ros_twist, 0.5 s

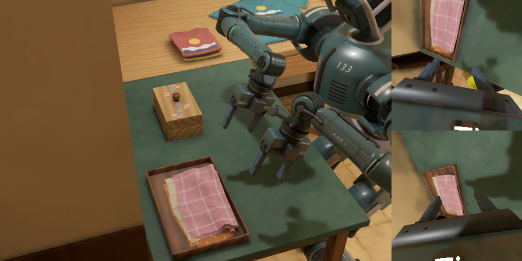R 431 55 170, 42 0 -91, -91 -1 -42, 77. L 425 255 170, 43 0 -90, -90 0 -43, 77. Base. Camera 835 1088 1062, -20 -75 -63, -96 28 -3

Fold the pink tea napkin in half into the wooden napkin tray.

finished: true
